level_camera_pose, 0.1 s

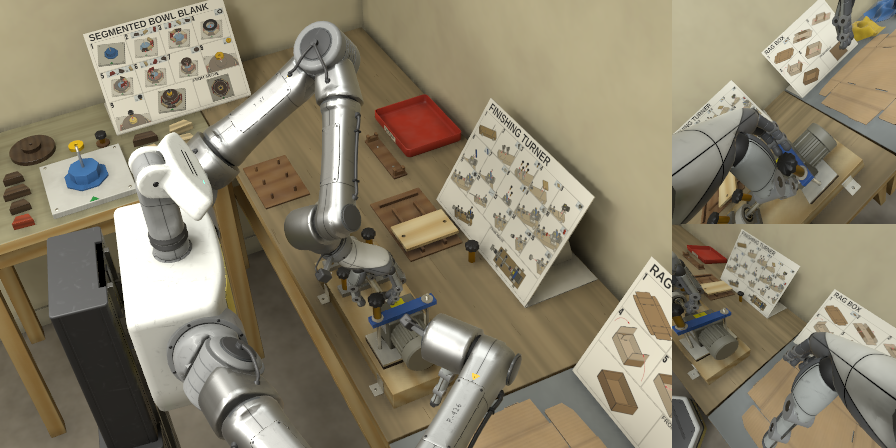R 105 1244 967, -24 97 6, 75 15 65, 104, tips 9 -10 133, 25 112 135, 6 113 135, -11 113 131. L -31 1279 1205, 0 100 1, -98 0 -19, 41, tips 14 -22 134, 26 -79 135, 7 -79 135, -11 -44 71. Base. Camera 1492, -6 66 74, 100 9 0
R526811492476597506575515565104t500500500i500500500m500500500r500500500 L492820551500600501402500481041t500500500i500500500m500500500r500500500 B500500500

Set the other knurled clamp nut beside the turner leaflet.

L492820551499600500404499527040m500499500
